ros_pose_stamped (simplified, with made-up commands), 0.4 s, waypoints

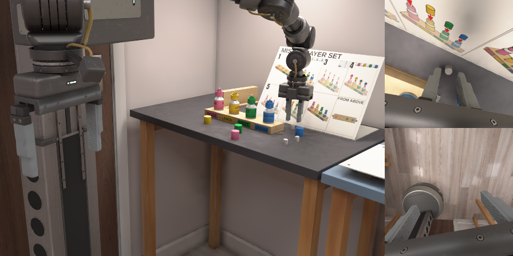R 432 -463 231, 0 0 -100, 0 -100 0, 110. L 441 586 41, 0 0 -100, 100 -4 0, 29. Base. Camera 880 -860 447, -49 82 -29, 86 51 1
right_pose: {position: {x: 0.4316, y: -0.4627, z: 0.2309}, orientation: {x: -1.000, y: 0.000, z: 0.000, w: 0.000}}
right_gripper: {position: 0.1100}
left_pose: {position: {x: 0.4411, y: 0.5859, z: 0.0408}, orientation: {x: 0.721, y: 0.693, z: 0.000, w: 0.001}}
left_gripper: {position: 0.0286}
base: {forward: 0.0000, left: 0.0000, turn_left: 0.000}

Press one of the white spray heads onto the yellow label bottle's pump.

right_pose: {position: {x: 0.4315, y: -0.4630, z: 0.2306}, orientation: {x: -1.000, y: 0.000, z: 0.000, w: 0.000}}
left_pose: {position: {x: 0.4409, y: 0.5856, z: 0.0329}, orientation: {x: 0.721, y: 0.692, z: 0.001, w: 0.001}}
base: {forward: -0.0002, left: 0.0000, turn_left: 0.000}
